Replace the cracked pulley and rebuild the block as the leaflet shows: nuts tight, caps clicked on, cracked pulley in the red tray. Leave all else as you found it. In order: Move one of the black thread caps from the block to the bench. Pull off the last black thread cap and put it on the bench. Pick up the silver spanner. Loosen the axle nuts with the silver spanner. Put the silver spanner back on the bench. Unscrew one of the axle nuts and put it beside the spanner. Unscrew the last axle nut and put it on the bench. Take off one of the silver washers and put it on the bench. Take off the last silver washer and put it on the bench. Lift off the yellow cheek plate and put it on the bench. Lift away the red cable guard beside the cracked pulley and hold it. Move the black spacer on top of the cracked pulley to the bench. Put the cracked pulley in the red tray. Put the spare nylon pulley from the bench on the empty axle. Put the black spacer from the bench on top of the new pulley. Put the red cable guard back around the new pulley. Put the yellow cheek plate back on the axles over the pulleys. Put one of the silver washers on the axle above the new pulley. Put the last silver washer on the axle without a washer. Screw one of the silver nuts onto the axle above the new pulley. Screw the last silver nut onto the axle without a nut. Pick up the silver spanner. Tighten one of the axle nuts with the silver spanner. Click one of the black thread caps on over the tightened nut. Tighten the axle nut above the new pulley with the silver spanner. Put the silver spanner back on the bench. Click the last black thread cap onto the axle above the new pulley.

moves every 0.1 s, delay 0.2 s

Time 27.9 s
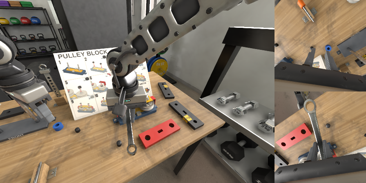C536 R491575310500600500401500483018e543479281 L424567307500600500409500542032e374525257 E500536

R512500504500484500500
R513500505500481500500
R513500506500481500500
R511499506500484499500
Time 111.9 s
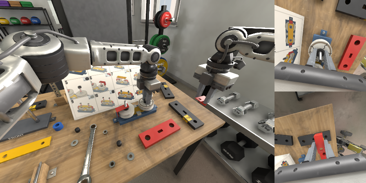C536 R565567329500600500542500409025e613519275 L511579342500600500542500409023e450516304 E500536

L498466499
L487462493
L473463487e470476492
L461474482e456478490
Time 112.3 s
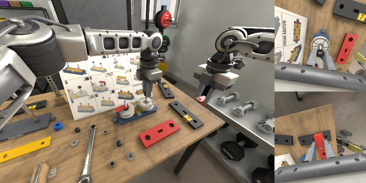C536 R565567329500600500542500409025e613519275 L510567342500600500542500409023e450512303 E500536

L454486478e449486489
L450494476e446492486
L449498475e446497483
L449500475e448500480
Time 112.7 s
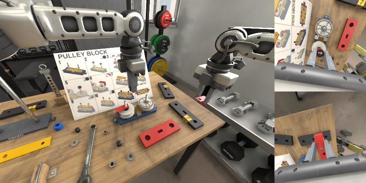C536 R565567329500600500542500409025e613519275 L489557332500600501542501409023e426503297 E500536

L449501475e450502476
L449503476e452505473
L450505476e454509471
L450507476e456513468
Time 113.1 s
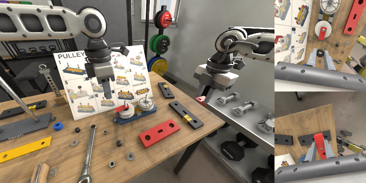C536 R565567329500600500542500409025e613519275 L470557323500600501542500409023e409503290 E500536

L450510475e458517465
L451515476e462520463
L452519477
L456527479
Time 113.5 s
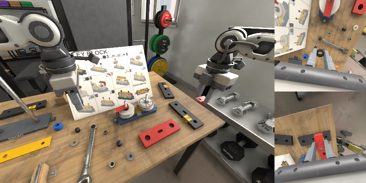C536 R565567329500600500542500409025e613519275 L448561313500600501542500409023e389508276 E500536

L462535482
L473543487
L483548492
L492544496
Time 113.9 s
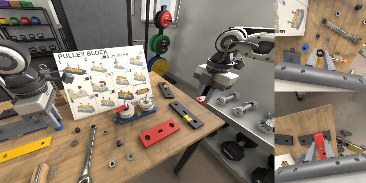C536 R565567329500600500542500409025e613519275 L430574304500600500542500409023e376520260 E500536

L498536499
L500526500e501503503
L500517500
L500508500
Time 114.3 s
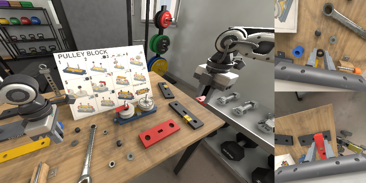C536 R565567329500600500542500409025e613519275 L427593303500600500542500409023e373527256 E500536

L500503500500500500514
hold
hold
hold
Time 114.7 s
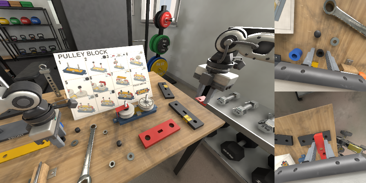C536 R565567329500600500542500409025e613519275 L427595303500600500542500409037e373528257 E500536

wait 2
L500493500
L500484500
L501475500
L502468501500500500540
L507461504500500500540
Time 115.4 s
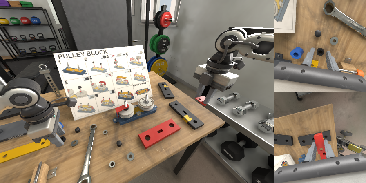C536 R565567329500600500542500409025e613519275 L427590303500600500542500409037e373527256 E500536

L515457508500500500540e509479515
L527463513499500500521
L537471517
L543480520
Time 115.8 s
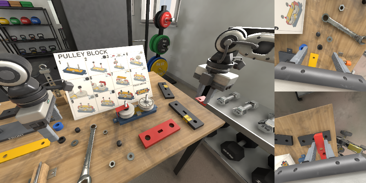C536 R565567329500600500542500409025e613519275 L431575304500600500542500409079e375521259 E500536

L545486521
L546492522e536480536
L547495523
L547497523
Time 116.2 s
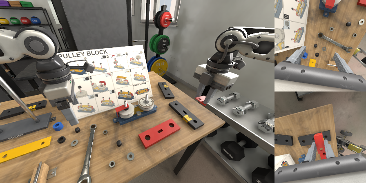C536 R565567329500600500542500409025e613519275 L448565313499600499542499409091e387511275 E500536

L547499523
L547500523
L547500523e545497523
L547500523e547497519
